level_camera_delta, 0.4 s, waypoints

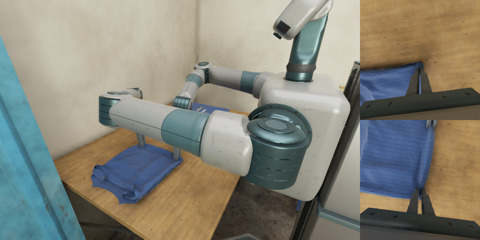R -17 514 735, -9 99 6, 52 0 85, 9. L -200 515 853, 9 99 -6, 52 0 86, 6. Base. Camera 538, 0 41 91, 100 1 0

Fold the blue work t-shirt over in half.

R498502496500500500495 L496502494500500500501 B500500500
